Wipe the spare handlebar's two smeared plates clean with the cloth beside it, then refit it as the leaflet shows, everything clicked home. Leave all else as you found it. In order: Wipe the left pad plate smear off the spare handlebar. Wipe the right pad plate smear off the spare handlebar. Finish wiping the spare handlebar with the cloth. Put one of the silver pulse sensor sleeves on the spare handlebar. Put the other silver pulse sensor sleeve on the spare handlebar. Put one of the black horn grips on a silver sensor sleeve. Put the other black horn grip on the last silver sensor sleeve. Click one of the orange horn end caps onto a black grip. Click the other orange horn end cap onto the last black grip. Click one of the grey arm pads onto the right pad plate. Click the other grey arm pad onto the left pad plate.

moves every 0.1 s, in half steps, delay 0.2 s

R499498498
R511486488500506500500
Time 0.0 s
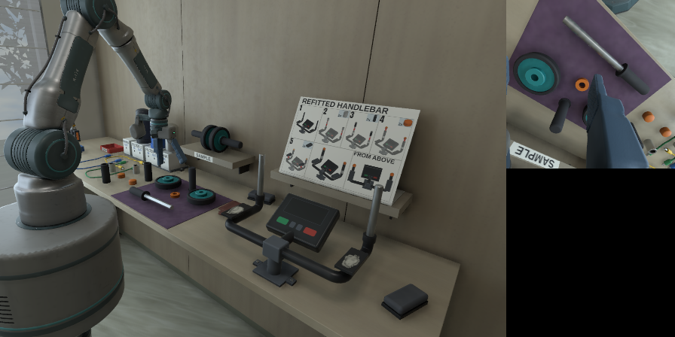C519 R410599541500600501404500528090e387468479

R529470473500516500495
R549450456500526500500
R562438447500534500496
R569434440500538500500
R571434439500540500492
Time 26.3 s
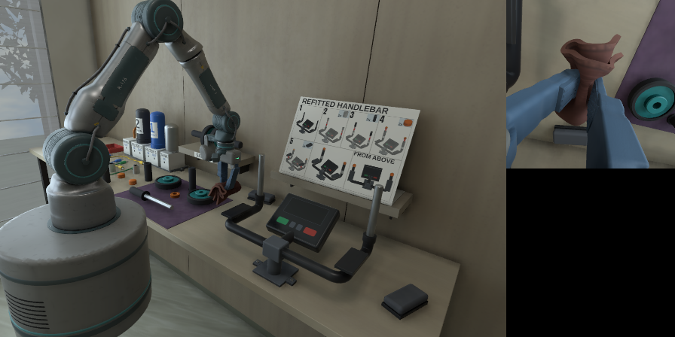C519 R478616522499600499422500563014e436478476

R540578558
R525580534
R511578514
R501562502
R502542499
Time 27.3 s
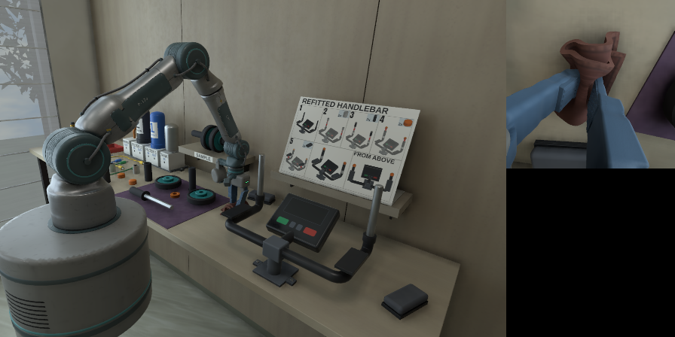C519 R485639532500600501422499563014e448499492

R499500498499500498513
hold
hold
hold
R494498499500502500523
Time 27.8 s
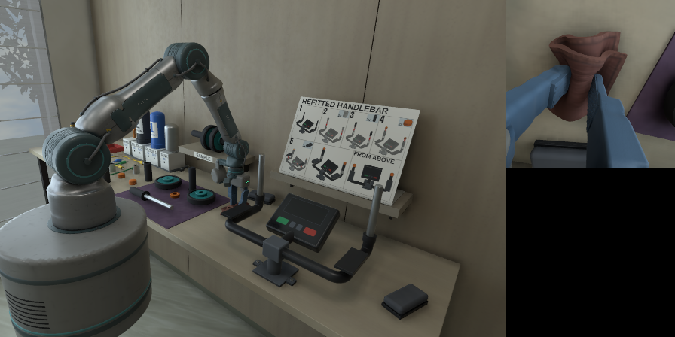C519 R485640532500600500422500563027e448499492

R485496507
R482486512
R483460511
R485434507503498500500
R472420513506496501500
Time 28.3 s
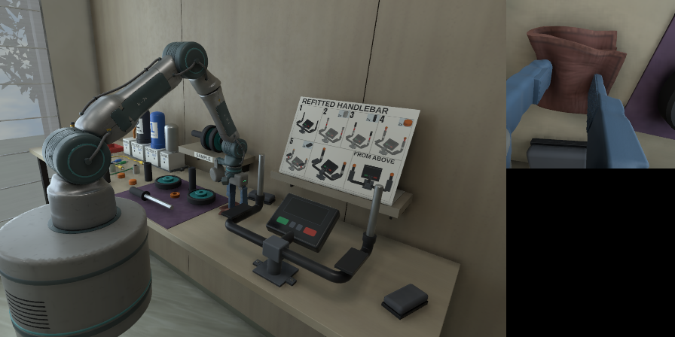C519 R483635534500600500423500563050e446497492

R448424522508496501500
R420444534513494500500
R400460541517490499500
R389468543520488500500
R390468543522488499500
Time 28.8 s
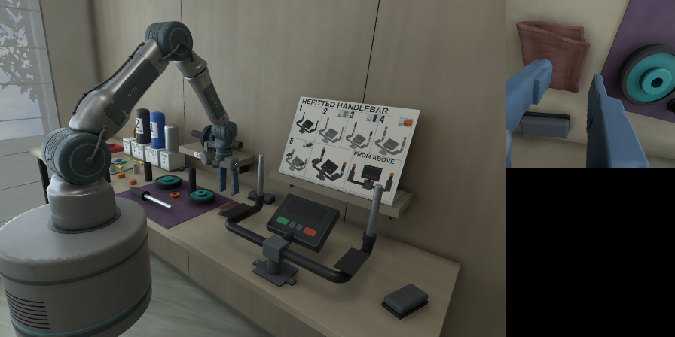C519 R465621542500599510419494558050e433484487

R390468542520488498500
R390468542519488496500
R390470544519488497500
R390472544518490495500
R389474544518488496500
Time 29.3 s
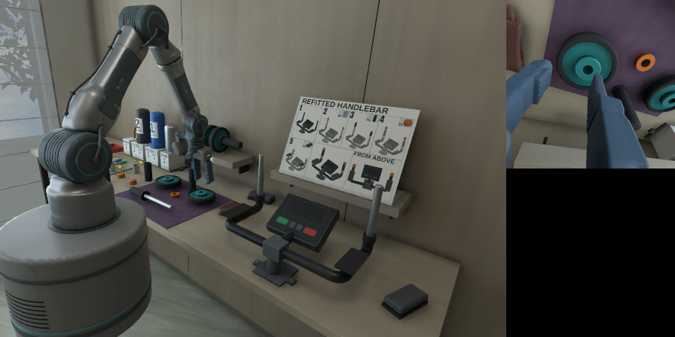C519 R441614552501597526414488549050e417475485

R390476546519488496500
R391478548518488495500
R390482548518490495497
R389484551516490496500
R399488548514490497500
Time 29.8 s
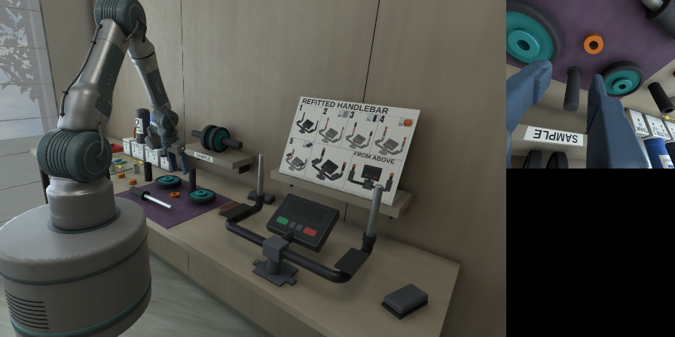C519 R413609563503592540409486538050e402472486

R429490536511492499500
R459492521506496499500
R475490513504498500500
R477492512504498498500
R475494513504498498500
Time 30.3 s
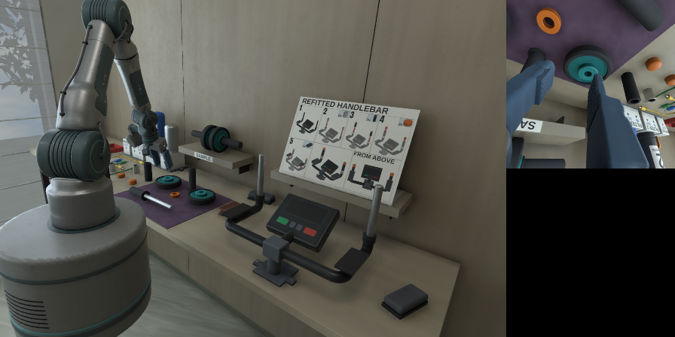C519 R397608571502588548407485532047e394473488

R477496512
R477494512502498499500
R476494510502498499500
R471496513504498498500
R446498527507496497500
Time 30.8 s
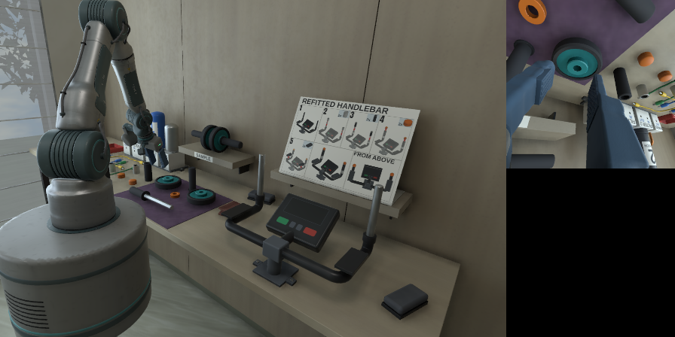C519 R391608575502586550406485530047e390474489

R416498544511494495500
R396498553513492495500
R393498555515492494500
R395498557515492494500
R396498559515492495500
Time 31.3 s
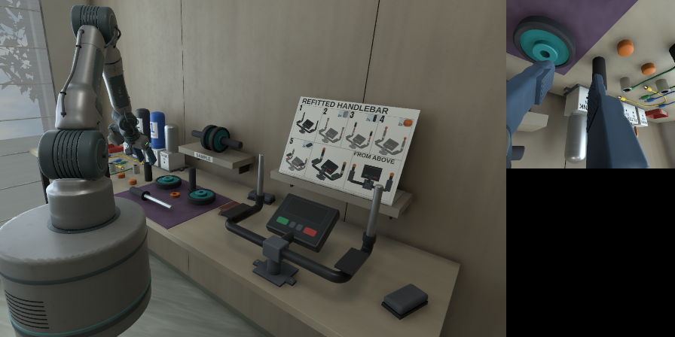C519 R369608587503581559404487524047e379479494

R398500560515492495500
R400502560515492493500
R401506560514492491500
R401510562514492492500
R403518563514494492500
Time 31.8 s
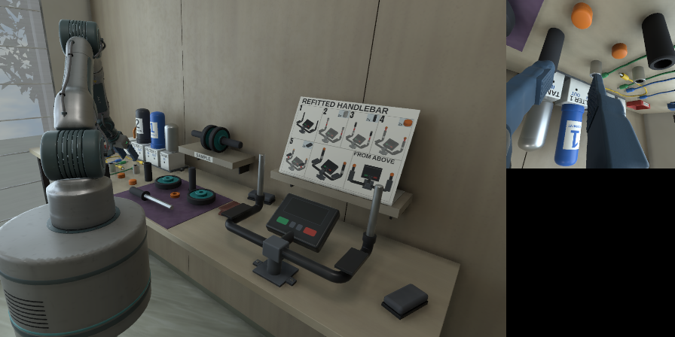C519 R345610601504574567402490517047e364489501

R406524564512494491500
R409530561510494492500
R413534562511494492500
R415540559509494492500
R420542557507494495500
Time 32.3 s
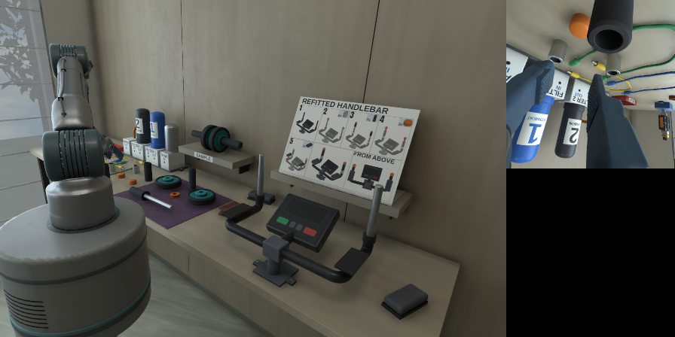C519 R319618618507567574401498511047e349508509

R435534547506494497500
R453522533506494499500
R478508518
hold
hold
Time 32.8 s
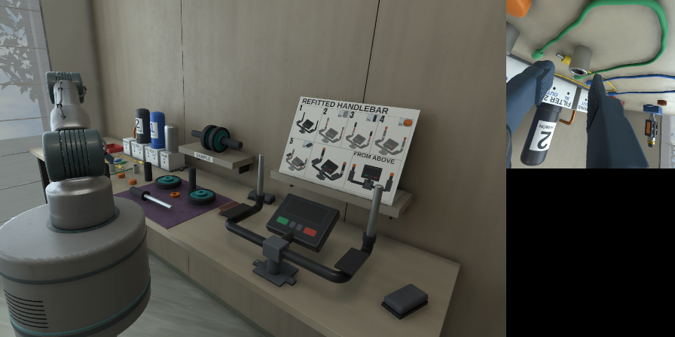C519 R306625627506565576400500508047e341526514

hold
hold
R502496498
R502498502
R506514520
R511532537
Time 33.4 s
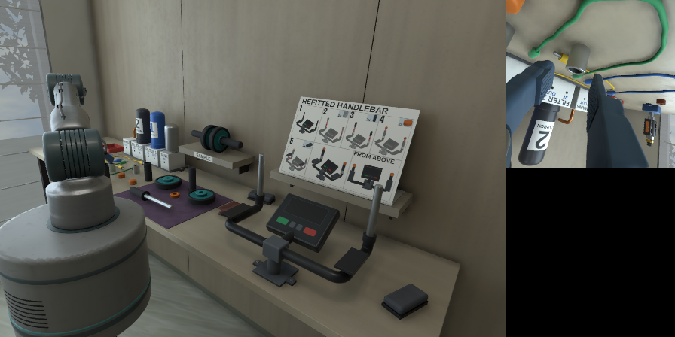C519 R306625628506564576400500508047e341527514

R514544549
R510542551
R505532542502498500500
R504522528502498500494
R505508512
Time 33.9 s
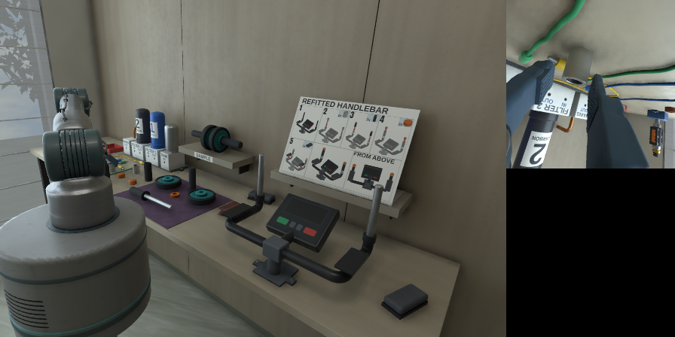C519 R308634639506565576400500508047e343544519

R508500501
R508496495
hold
hold
R504496496500500500460
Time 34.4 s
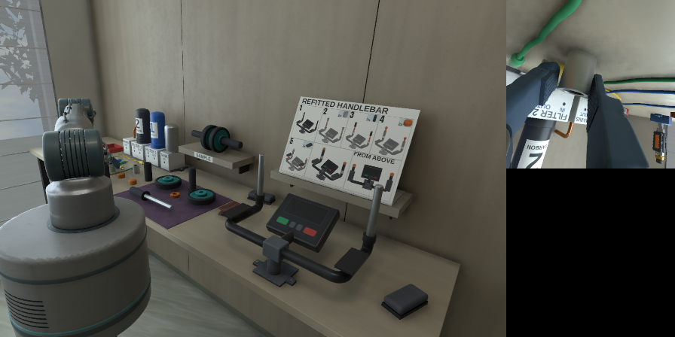C519 R309637642505564576400500507041e344547520

hold
hold
R502496496
hold
hold
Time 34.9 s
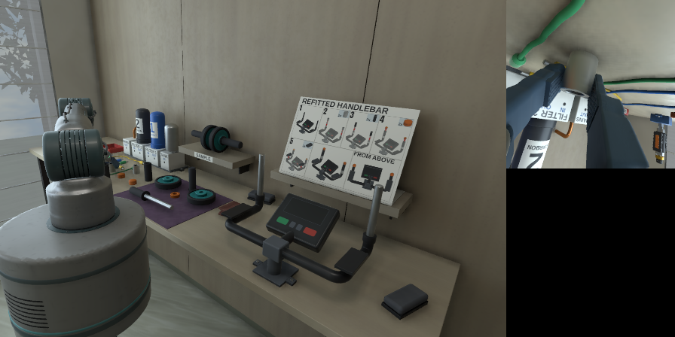C519 R309637642505564576400500507034e344547520

hold
hold
hold
R506496494
R507494491
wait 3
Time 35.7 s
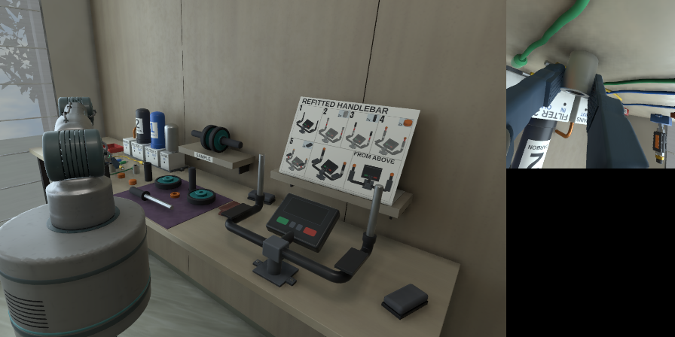C519 R310636641505564576400500507033e344546520

R498474476
R495450452
R495426426
R508426413496502500500
R539428419494502498500
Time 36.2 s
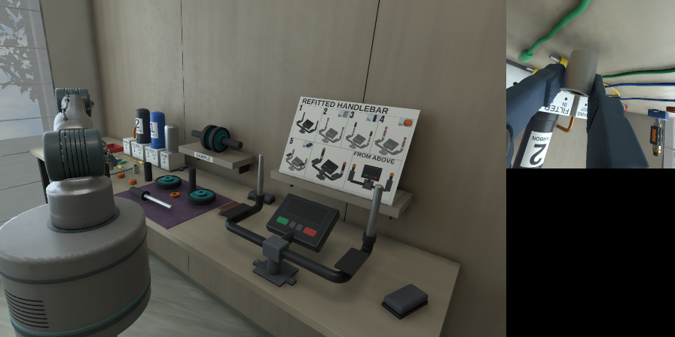C519 R309629634505564577400500506033e343532517

R567434429490502499500
R586436438490502499500
R588434442492502499500
R586430446494502496500
R587428448494502496500
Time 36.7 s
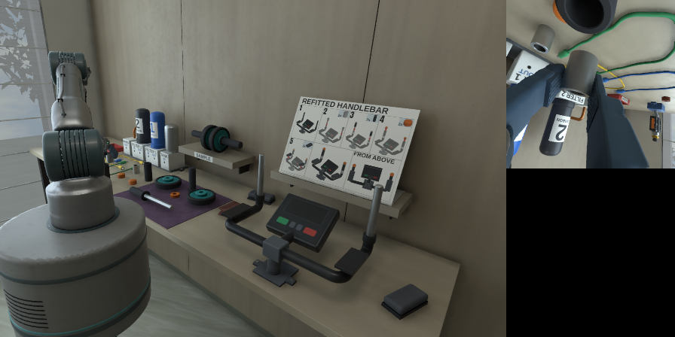C519 R323612617506568573400501507033e351504508

R587426449
R587426451
R588426451498500500500
R589430451
R591434449498500498500
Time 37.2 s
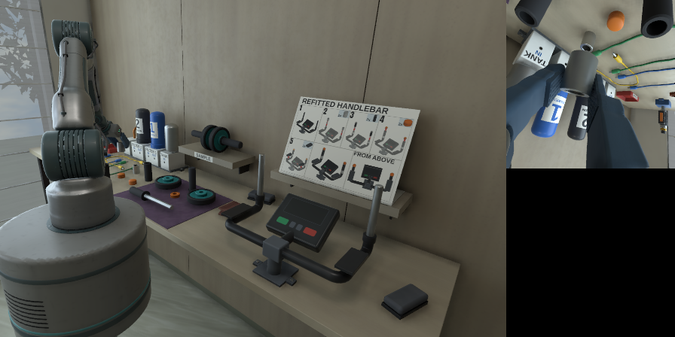C519 R344595604506570571400502507033e365484496

R593440447496500498500
R595446445
R600450444496500500500
R602458442496500500500
R602462440496500500500
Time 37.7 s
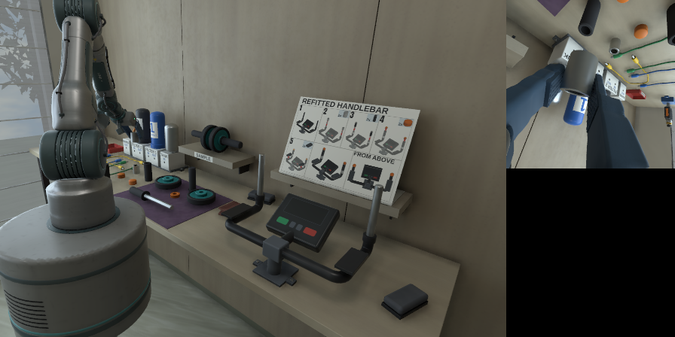C519 R367581591506572570400503506033e379469480

R602470440496500500500
R604476438494500500500
R604482436494500502500
R604486436494500502500
R601488438496498502500
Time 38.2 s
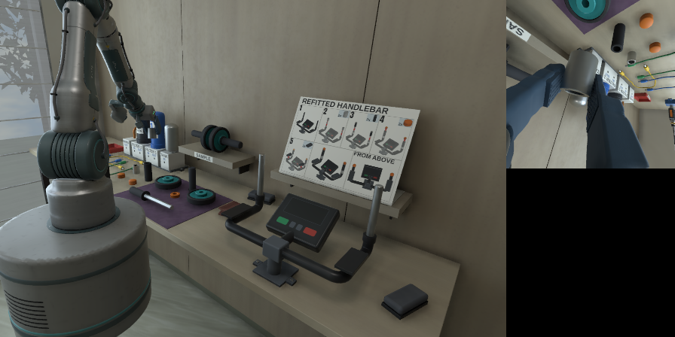C519 R392574576505574567400502505033e391461465

R601488439
R602488440500498502500
R604486440
R604484440502498502500
R604480442504498502500
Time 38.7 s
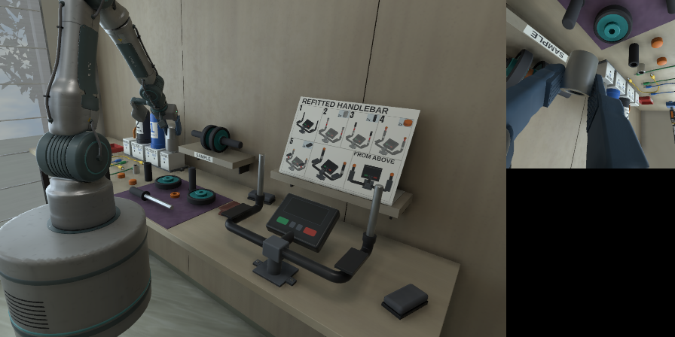C519 R418570561501575566400499503033e398458452

R602482440506498502500
R602480442506498500500
R602480442506498500500
R604482440506500500500
R602484439506500498500
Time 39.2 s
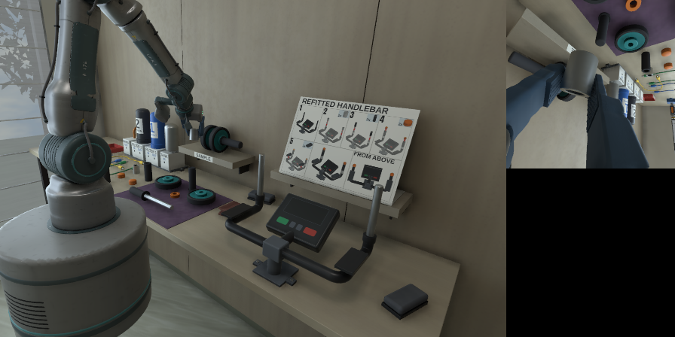C519 R443566547498572569400498500033e402457446

R600486437506500498500
R598486435506500498500
R599488434504500498500
R599490434504500498500
R599490434504500498500
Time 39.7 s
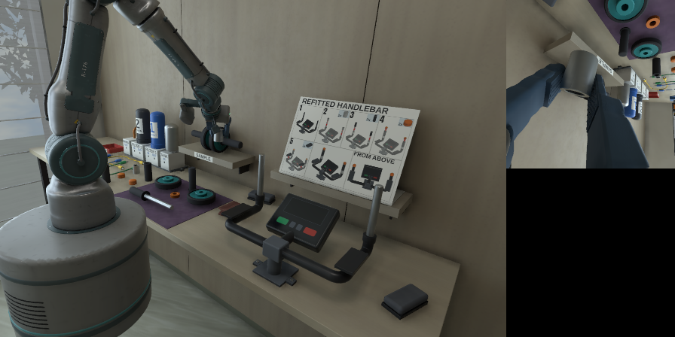C519 R471562530498568573400498499033e411458444

R597490435506500498500
R595490435
R594490435504502498500
R590490438504502498500
R574492448
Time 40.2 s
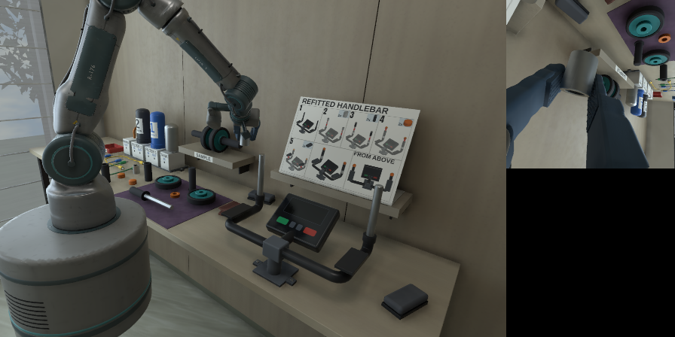C519 R494561515498565576400499498033e424462442

R554494460502500498500
R528496478
hold
hold
hold
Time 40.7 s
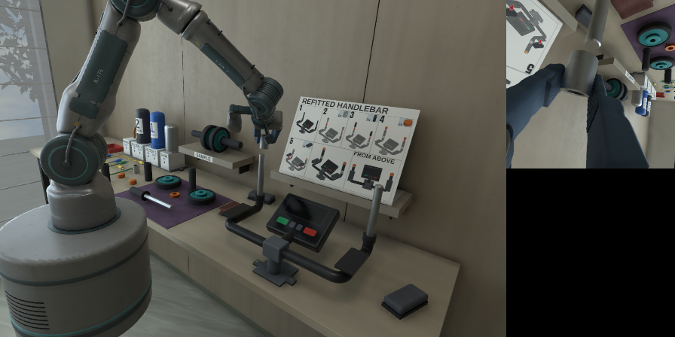C519 R506560507499564577400500499033e432465440

hold
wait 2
R494498500
R492498502
hold
hold
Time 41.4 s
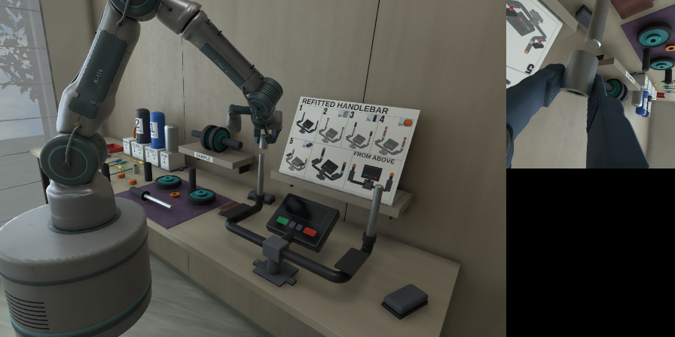C519 R506560507499564577400500499033e432465440

hold
R496510498498500498500
R494524498
R492528500
R494522498500500498500
R496516498
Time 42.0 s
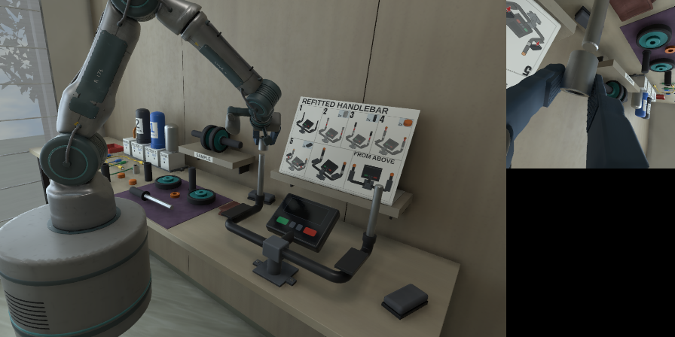C519 R505563507499565576400501499033e433465441

R496514498
hold
hold
hold
R498526496
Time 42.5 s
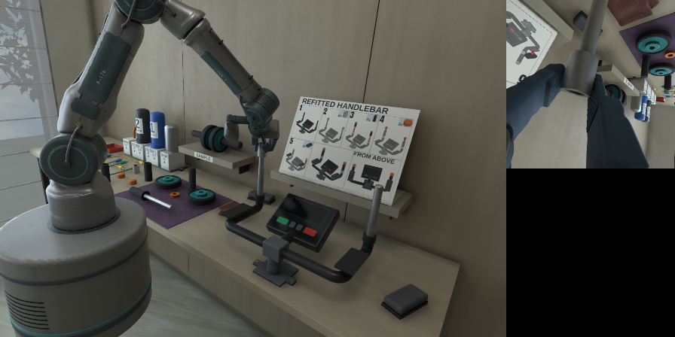C519 R505568507500565576400501498033e435466441

R498556496
R500582498
R500588498
R500592496
R500590496
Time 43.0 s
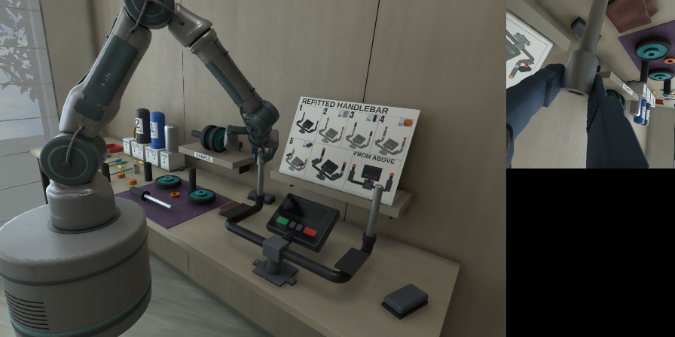C519 R505582508500565576400501498033e444471443

R500582496
R500570496
R500552496
R500536496
R500518496
